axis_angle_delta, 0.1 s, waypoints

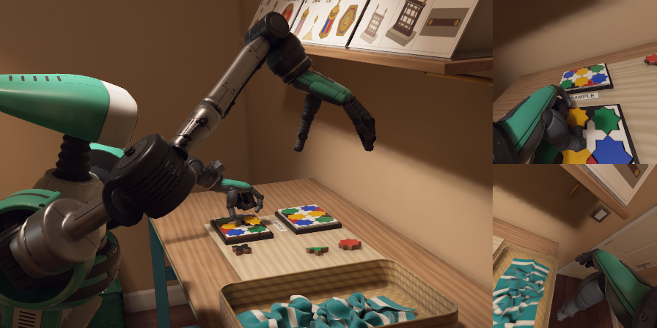R 585 -76 388, 0 0 -100, 100 0 0, 96, tips 15 -12 123, 21 106 124, 4 106 125, -13 107 122, -28 104 102. L 376 591 49, 31 -15 -94, -74 -66 -14, 26, tips 16 -18 106, 16 -75 108, 7 -43 74, -10 -40 66, -21 -39 60. Base. Camera 534 -1268 636, -8 97 -23, 100 7 -6

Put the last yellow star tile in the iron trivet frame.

right position: 0.0 0.0 0.0; rotation: 0.29 -0.87 -0.39 0.1
left position: -0.7 0.2 -0.1; rotation: 0.13 0.45 0.88 10.9; gripper: 2.7; thumb: 0.0 0.0 0.0; index: 0.0 0.0 0.0; middle: 0.0 0.0 -0.1; ring: 0.0 0.1 0.0; little: 0.0 0.0 0.0
base: 0.0 0.0 0.0
